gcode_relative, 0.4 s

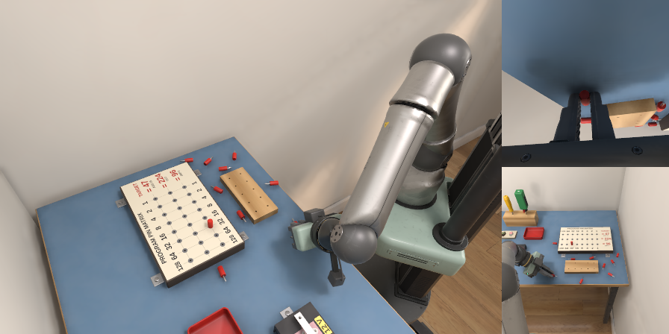R 324 341 837, 46 -54 -71, 77 64 1, 10. Base. Camera 299 847 1499, 20 -69 -70, -95 -31 3

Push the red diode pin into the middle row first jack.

G91 G1 X28.0 Y22.0 Z71.3 A11.3 B9.1 C-11.6 S0.2
